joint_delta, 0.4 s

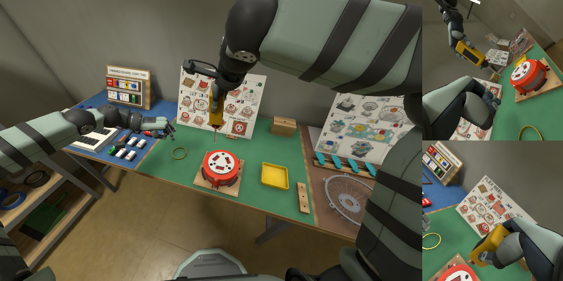R joints 148 14 70 89 71 -20 3, 513 -34 283, 3 24 -97, 98 -20 -2, 35, tips 10 15 104, 14 63 105, 2 63 105, -11 63 102. L joints 123 52 56 97 12 -44 -91, 511 121 145, 7 -42 -91, -14 89 -42, 0, tips 17 -37 67, 15 -40 104, 5 -37 62, -9 -34 55. Torso joints 639. Base. Camera 135 -3 521, 69 -4 -72, -6 -100 0

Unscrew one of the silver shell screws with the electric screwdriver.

R482485518547484530560485t505548474i504468488m502483494r501492498 L500500500501500501500500t500500500i500499501m500500500r500500500 B500500500
